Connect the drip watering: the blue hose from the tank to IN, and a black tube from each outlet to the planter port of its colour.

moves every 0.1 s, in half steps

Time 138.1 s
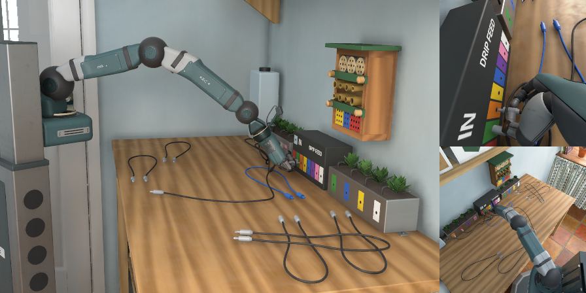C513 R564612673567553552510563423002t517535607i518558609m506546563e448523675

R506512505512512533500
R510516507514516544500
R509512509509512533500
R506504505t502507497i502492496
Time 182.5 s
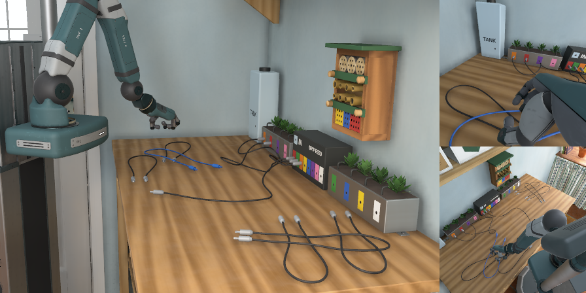C513 R453595724492582556599502511016t517524606i518566607m506543574e404472664

R573490410496528501500t501507499i501497499m500500498
R570490408496528501500t500501500i500499500m500500501
R567490405496528501500t500502499i500496499m500500499
R563490398496528501500t500500501i499501501m500500501
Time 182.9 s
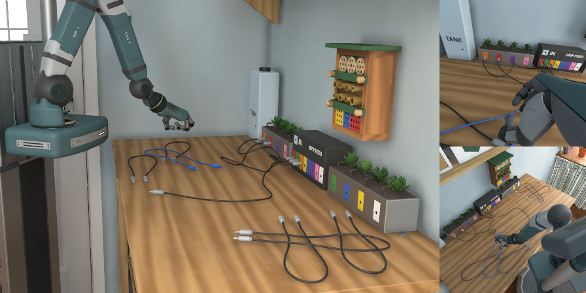C513 R466593708501583555600503493011t517528606i518565607m506543573e405470656

R555492394497528502500t500502500i500498500
R548492392497530502500t501500501i500502501m500500501
R547490390497530502500
R543490388497528502500
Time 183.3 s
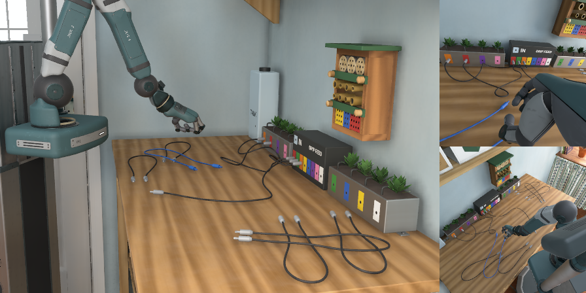C513 R477591687510584553596505473010t517529606i518564608m506543574e404469649

R537490387497528502500
R530490387497528502500
R525490384497528502500
R518492384497528502500
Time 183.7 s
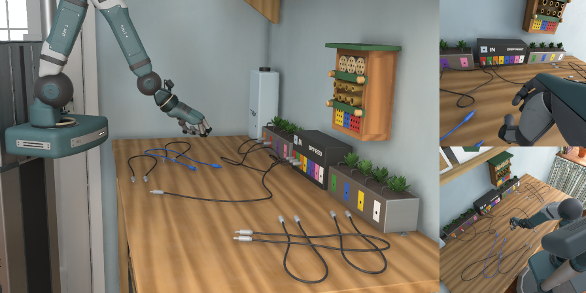C513 R484588663520586548588506452011t518528607i518565608m506543574e402468643

R512490383498530504500
R505490380498530504500
R500490380498530504500
R495488380498528504500
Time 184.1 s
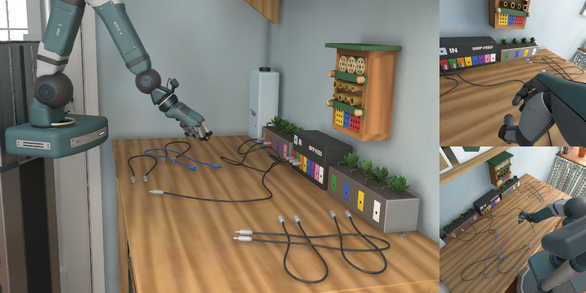C513 R486586642526587543578508437011t518528607i518565608m506543574e399467638

R495488380498528504500
R498488388498526504500
R501488396498522504500
R503490414498518504500
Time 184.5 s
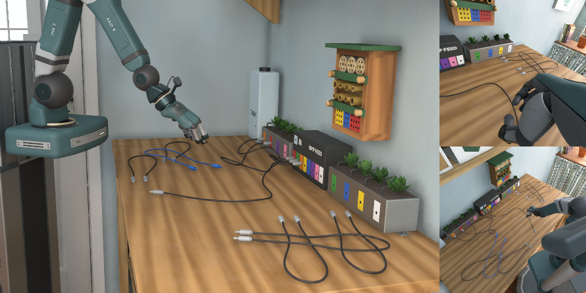C513 R486583618531588536563510423011t518528607i518565608m506543574e397466634

R502494434500514503500
R502498462
R500500483
hold
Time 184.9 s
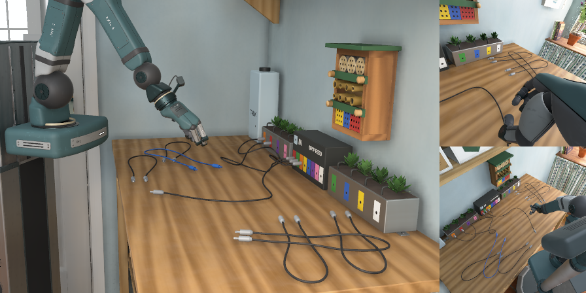C513 R487583609532588534557510419011t518528607i518565608m506543574e398467632

hold
R499500498
R499500498500500500500
B497500497
B488500489
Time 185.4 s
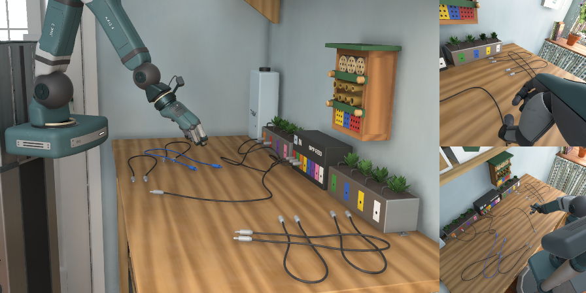C513 R486583609532588534557510419011t518528607i518565608m506543574e397467632

B474501477
B461501465
B450502456
R497498500 B442503448
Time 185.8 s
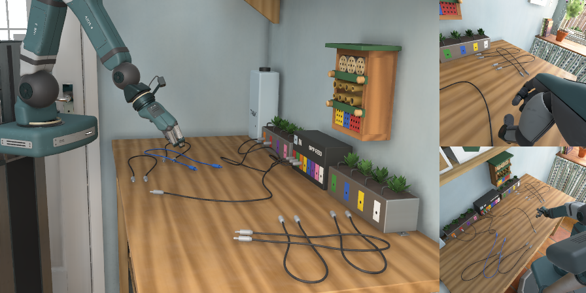C513 R469583602535588531550510414011t518528607i518565608m506543574e383467634

B437503443
B435503442
B436503443
B440503445
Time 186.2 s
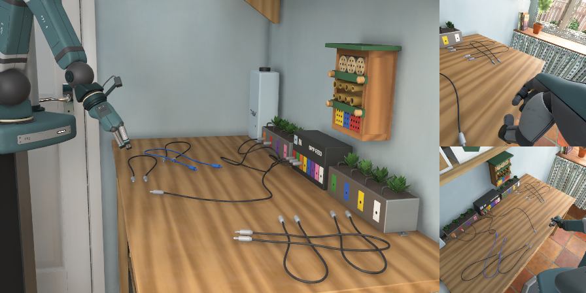C513 R435583595540588524534510407011t518528607i518565608m506543574e356467640

B448503453
B457502462
B470501475
B483501487
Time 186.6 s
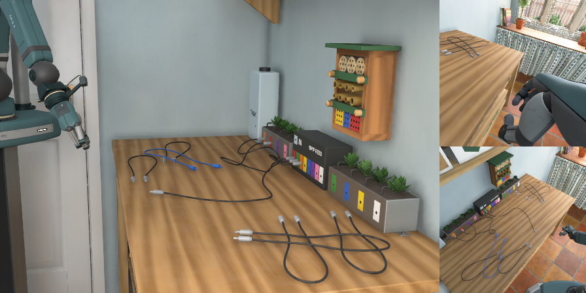C513 R412582594543588519523510403011t518528607i518565608m506543574e338467648

R504502499 B495501497
B500501508
B501501518
B500500528
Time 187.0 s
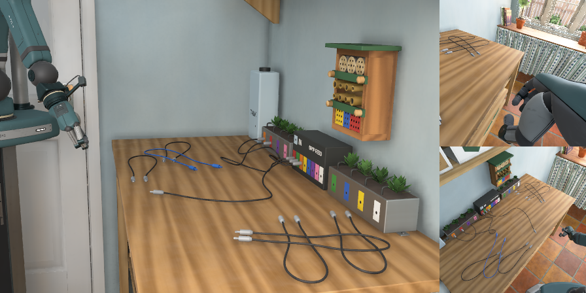C513 R413583596542588520525510404011t518528607i518565608m506543574e337467649

B500500537
R500500500 B500500546
R501500502 B500500554
B500500562
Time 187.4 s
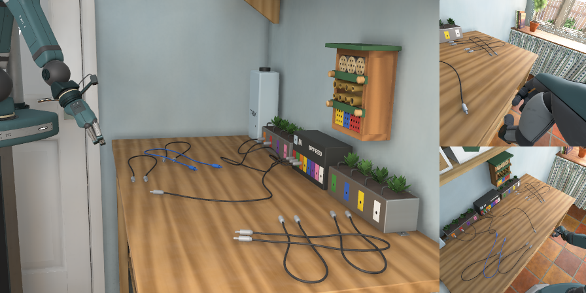C513 R421583610539588526537510408011t518528607i518565608m506543574e340467653

B500500568
B500500574
B500500578
R501500502 B500500581
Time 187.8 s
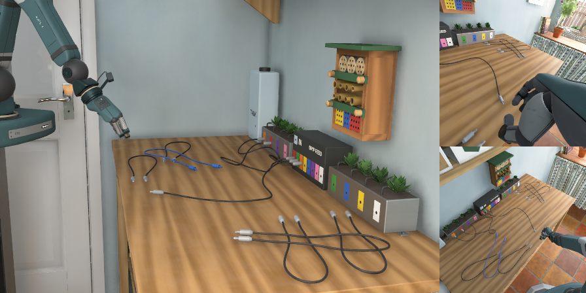C513 R432583635533588533555510417011t518528607i518565608m506543574e344467660

B500500584
B500500585
B500500585
B500500584
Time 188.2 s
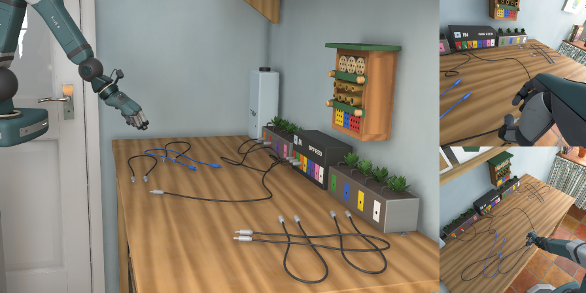C513 R437583666524588540574510434011t518528607i518565608m506543574e346467668

B500500581
B500501578
B499501573
B499501568
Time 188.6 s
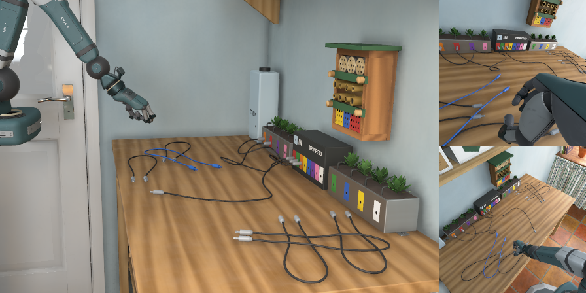C513 R436583695514588545587510452011t518528607i518565608m506543574e346467677

B500501562
R500500500 B500501555
B500501545
R499500498 B500501537
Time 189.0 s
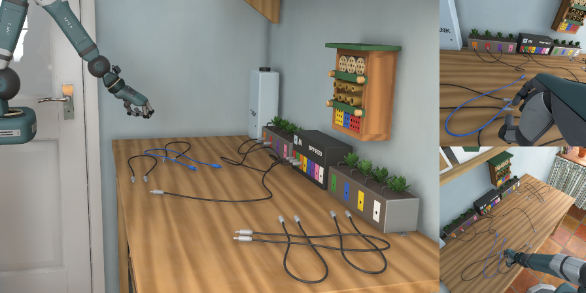C513 R431583713507588546593510465011t518528607i518565608m506543574e344467682

B500501528
R502500499 B499501519
B500501508
R500500497 B506501503
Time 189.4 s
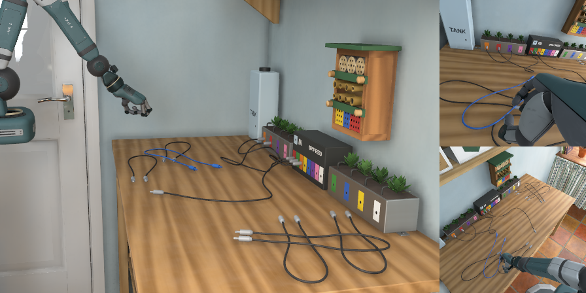C513 R427583722504588547596510472011t518528607i518565608m506543574e344467684

B518501502
B534501502
B547500499
B556500500
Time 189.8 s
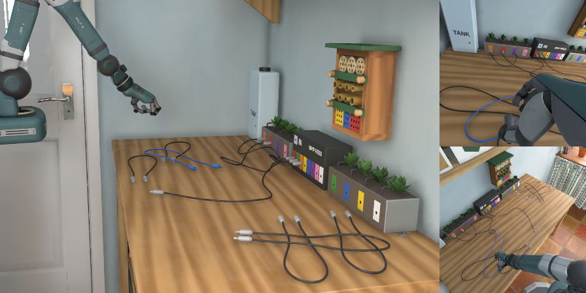C513 R438582729503588547596510474011t518528607i518565608m506543574e355467690

B560500502
B560500504
R501500502 B553500503
B542499503
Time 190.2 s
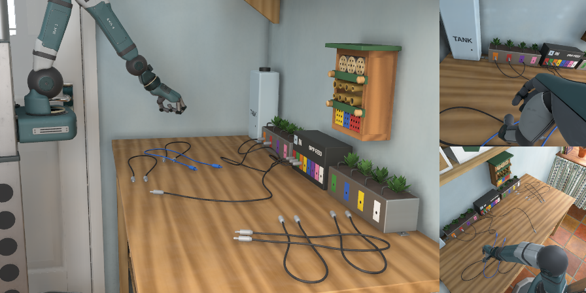C513 R459583741502588547597510476011t518528607i518565608m506543574e377467700

B529499500
B513499499
hold
hold
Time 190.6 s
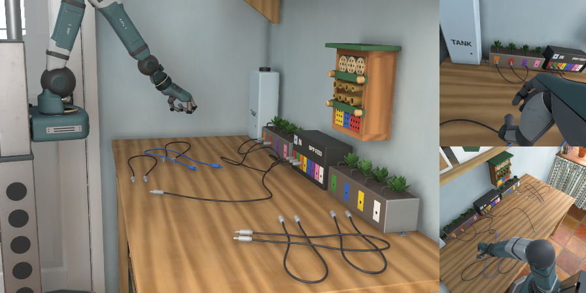C513 R467583744502588547596510476011t518528607i518565608m506543574e384467703

hold
hold
hold
hold
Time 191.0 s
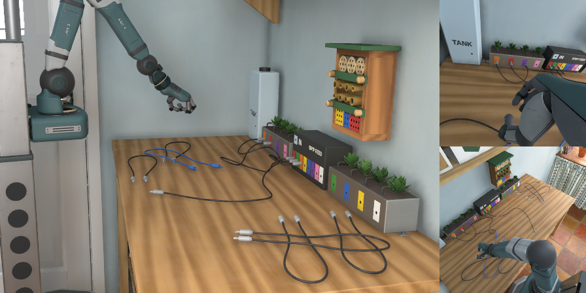C513 R466583744502588547597510476011t518528607i518565608m506543574e384467703

hold
hold
hold
R507506483491494501500t499495500i499505500 B500500500
